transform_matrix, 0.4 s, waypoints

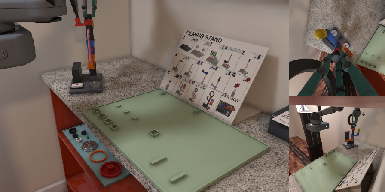R 486 324 1222, -9 5 -99, 89 -44 -11, 31. Camera -2 -810 1386, 52 74 -43, 82 -57 -1
matrix: 0.440 0.893 -0.093 0.486 0.898 -0.437 0.054 0.324 0.007 -0.107 -0.994 1.222; gripper: 0.031

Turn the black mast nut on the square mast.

matrix: 0.441 0.892 -0.103 0.485 0.897 -0.439 0.042 0.323 -0.008 -0.111 -0.994 1.211; gripper: 0.021
